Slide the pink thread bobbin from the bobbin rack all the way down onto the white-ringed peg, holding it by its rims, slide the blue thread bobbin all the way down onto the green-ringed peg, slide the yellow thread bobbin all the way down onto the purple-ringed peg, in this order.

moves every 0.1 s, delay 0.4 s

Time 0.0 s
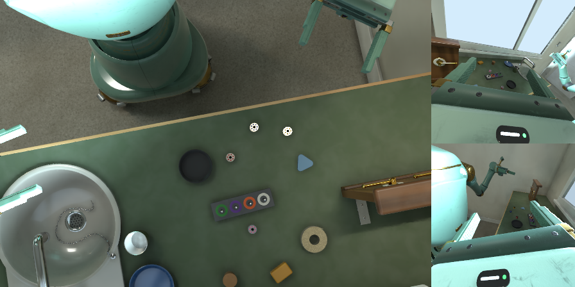C585 R419674256591507542542469415110e343716282 L549668300464506407407486535110e545725382

hold
L499499500
L498497498498501500500
R500499501 L495493495494504500500e501501495
L491488492491506500500e501501493
L488482490487507500500e502501490
L487478488484508501500e502502487
L487474486481509503500e502503483
L487469484478508505500e502502481
L489466484476507508500e502502479
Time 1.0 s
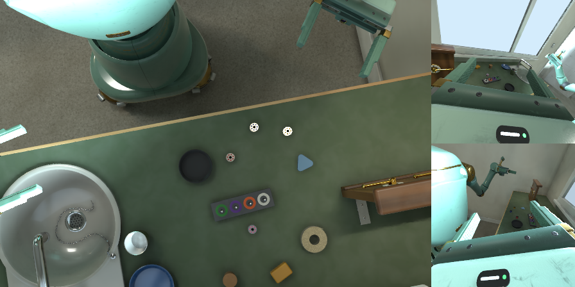C585 R419674256591507542542469415110e343716281 L546665297459499409409489541110e546726380

L493464482476506511500e502502476
L499465479478503515500e502501474
L504469474482500518500e501500474
L509475467486497521500e501498473
L512483458492495522500e501497472
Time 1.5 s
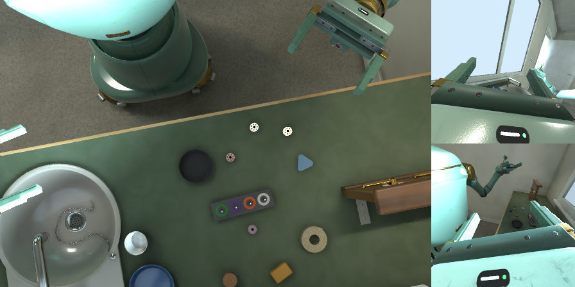C585 R419674256591507542542469415110e343716281 L540650289447464423417502555110e548726371

L513495448500492522500e501495472
L511508439508490521500e501494473
L505523433516489518500
L497538430523489513500e502490475
L488552431528490507500e503489477
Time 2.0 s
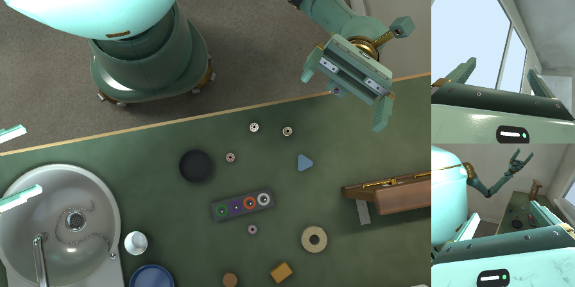C585 R419674256591507542542469415110e343716281 L543635272466428439417492555110e550725356

L480564436533492500500e503487479
L475572446536494495500e503486480
L471577458537497490500e504485482
L470580470537499486500e504484484
L473578483536501484500e504484485
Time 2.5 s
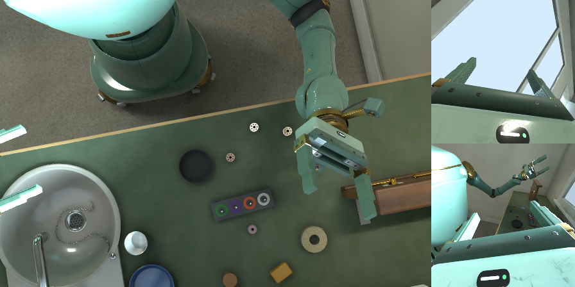C585 R419674256591507542542469415110e343716281 L543650235499446416416455530110e550721341

L476572494534503483500e504485487
L481565502530505483500e503487488
L486555508526506484500
L491545511523505486500
L494535511518505488500
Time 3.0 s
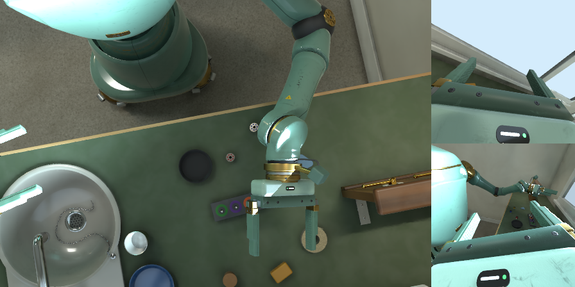C585 R419674256591507542542469415110e343716282 L529691213501509400407464496110e551714331

L496526510514505491500
L498516507509503495500
L499507504505501498500
hold
hold
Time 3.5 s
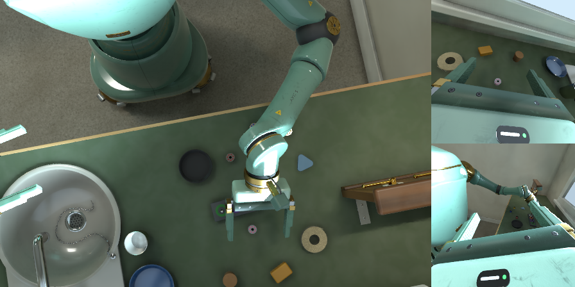C585 R419674256591507542542469415110e343716281 L521720216502553415400494495110e552709326

hold
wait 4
L499504498500500500460
L498509495500500499460
L498512494500500500460
L499513495500500500460
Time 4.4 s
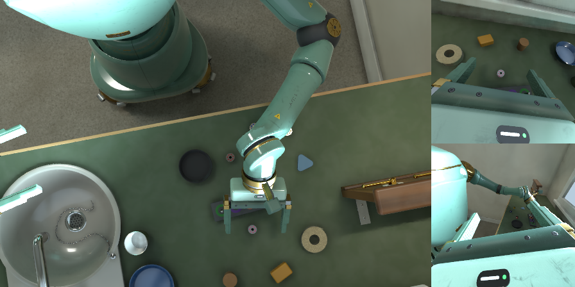C585 R419674256591507542542469415110e343716281 L520724218502560420400500497110e552708325

L500516497499500500479
L499520498
L499519500500500500500
L500514501
L500507501
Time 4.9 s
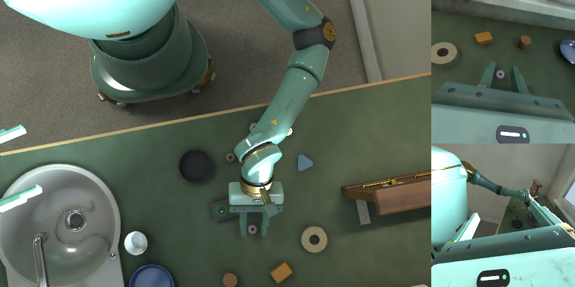C585 R419674256591507542542469415110e343716281 L520729216502561421400500497030e550710324

hold
hold
L500501500500500500488
hold
hold
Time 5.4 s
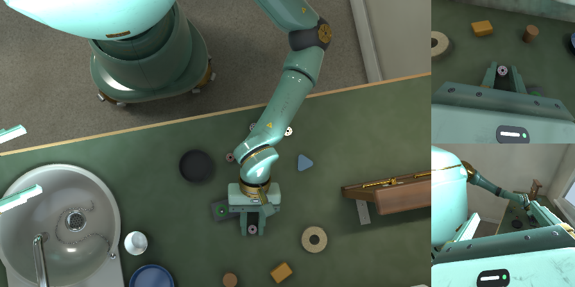C585 R419674256591507542542469415110e343716281 L520737215502560420400500497028e548713325

hold
hold
L500501500501500500495
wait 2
L500487500
L501473502
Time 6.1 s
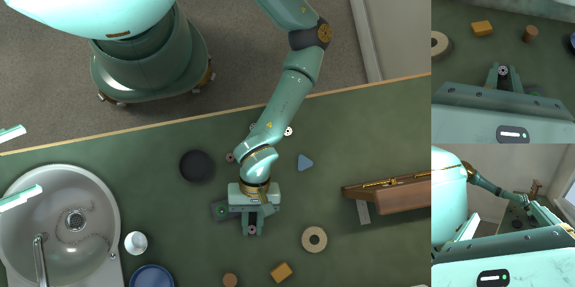C585 R419674256591507542542469415110e343716281 L520737215502560420400500497020e548713325

L505468512500502500500
L509472524500504500500
L513483533500506500500
L514495537500506500500
L510503529500505500500
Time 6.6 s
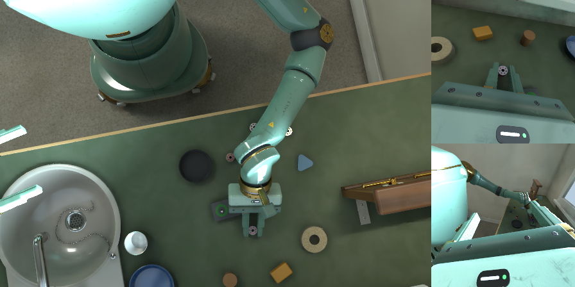C585 R419674256591507542542469415110e343716281 L520732215502560420400500497020e550710324

L506507519501504500500
L503505509
hold
hold
hold
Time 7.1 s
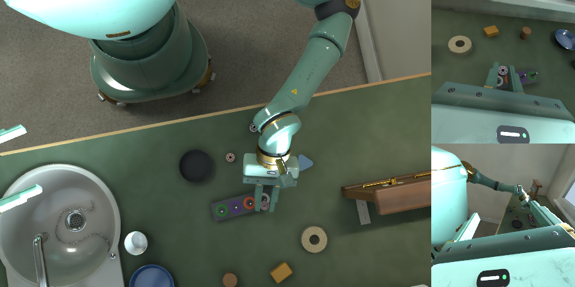C585 R419674256591507542542469415110e343716281 L526725231495560420400500506020e561703339

hold
L500501500
L499502500
L499503500
L500504500
L500504500
L500504501
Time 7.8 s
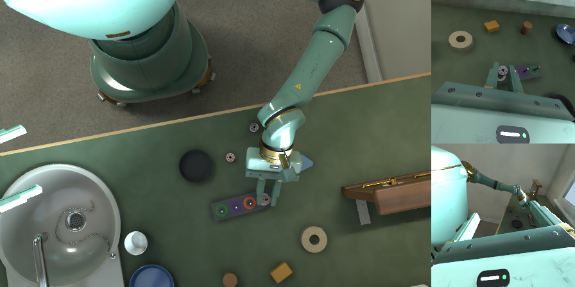C585 R419674256591507542542469415110e343716281 L526727233494560421400500508020e562702341

L500504501
L500505501
L500505501
L500505501
L499505500
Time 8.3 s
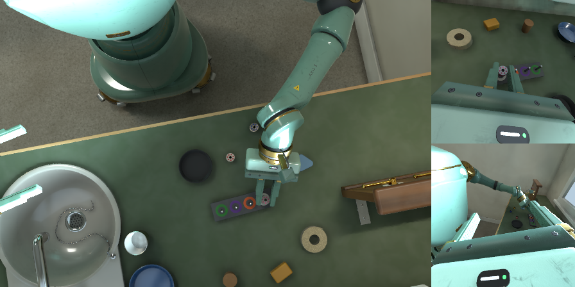C585 R419674256591507542542469415110e343716281 L526729233494560420400500508020e562703341

L499505500
L500505501
L500505501
L500503500
L500501500
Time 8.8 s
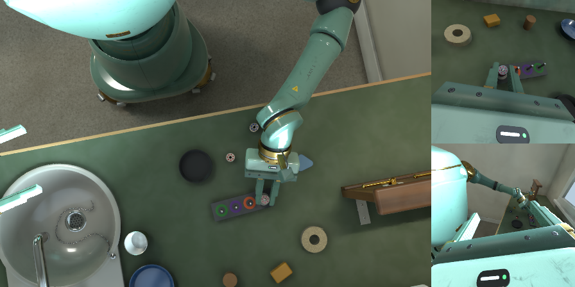C585 R419674256591507542542469415110e343716281 L526732233494560421400500508020e561704342

hold
hold
L500499501500500500512
hold
hold
